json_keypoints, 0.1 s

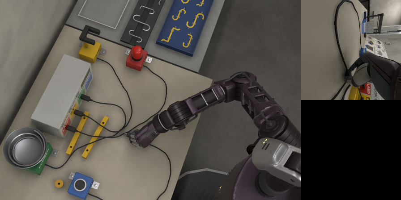R 442 -2 11, 67 11 -73, -17 99 0, 5, tips 13 26 104, 13 50 105, 6 37 58, -8 33 52, -18 33 47. Base. Camera 255 343 1373, 15 -34 -93, -83 -56 7
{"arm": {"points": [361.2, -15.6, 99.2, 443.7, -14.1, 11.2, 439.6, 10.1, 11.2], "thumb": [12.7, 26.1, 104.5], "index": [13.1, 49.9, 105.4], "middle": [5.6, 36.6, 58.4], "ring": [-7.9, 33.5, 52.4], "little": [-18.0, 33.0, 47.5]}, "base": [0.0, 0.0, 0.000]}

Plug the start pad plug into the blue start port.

{"arm": {"points": [361.3, -15.5, 99.0, 443.4, -11.7, 11.0, 440.1, 8.0, 11.0], "thumb": [12.8, 31.1, 103.4], "index": [13.7, 45.6, 104.2], "middle": [5.6, 36.6, 57.4], "ring": [-8.0, 33.5, 51.7], "little": [-17.9, 33.0, 46.7]}}
